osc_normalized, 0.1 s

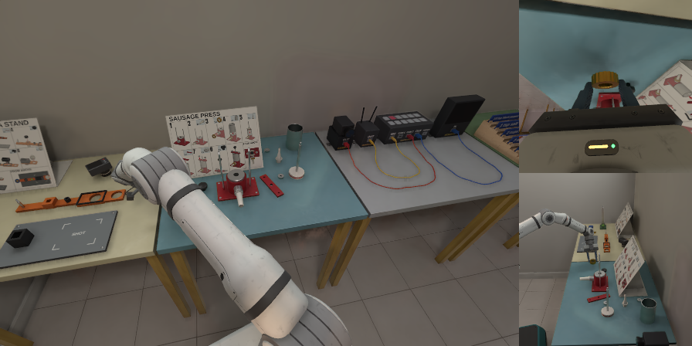R 714 124 60, 0 -56 -83, 100 -5 3, 48. Base. Camera -1 113 775, 66 -32 -67, -44 -90 0

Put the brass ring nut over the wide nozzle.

[-0.060, -0.026, 0.017, 0.094, -0.035, -0.052, 0.31, 0.000, 0.000, 0.000]
